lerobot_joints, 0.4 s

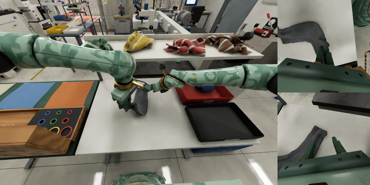R joints 101 40 -110 107 -142 49 -135, 587 -116 89, 55 33 -77, 50 -87 -1, 55. L joints 115 18 -106 108 126 -90 -11, 430 35 143, 1 0 -100, -83 56 -1, 6. Torso joints 272. Base. Head -3 48. Camera 172 -4 505, 67 -3 -74, -5 -100 0
{"right_j1.pos": 101.5, "right_j2.pos": 40.3, "right_j3.pos": -110.5, "right_j4.pos": 106.8, "right_j5.pos": -142.5, "right_j6.pos": 49.4, "right_j7.pos": -135.4, "right_grip.pos": 50, "left_j1.pos": 114.7, "left_j2.pos": 18.4, "left_j3.pos": -105.7, "left_j4.pos": 107.8, "left_j5.pos": 126.2, "left_j6.pos": -89.8, "left_j7.pos": -11.5, "left_grip.pos": 5, "t1.pos": 272.2, "forward.pos": 0.0, "left.pos": 0.0, "turn_left.pos": 0.0, "pan.pos": -2.9, "tilt.pos": 47.9}

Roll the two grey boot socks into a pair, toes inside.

{"right_j1.pos": 101.5, "right_j2.pos": 40.3, "right_j3.pos": -110.5, "right_j4.pos": 106.8, "right_j5.pos": -142.5, "right_j6.pos": 49.4, "right_j7.pos": -135.4, "right_grip.pos": 50, "left_j1.pos": 115.4, "left_j2.pos": 18.9, "left_j3.pos": -105.5, "left_j4.pos": 107.5, "left_j5.pos": 127.6, "left_j6.pos": -90.5, "left_j7.pos": -12.0, "left_grip.pos": 4, "t1.pos": 272.2, "forward.pos": 0.0, "left.pos": 0.1, "turn_left.pos": 0.0, "pan.pos": -3.1, "tilt.pos": 48.0}
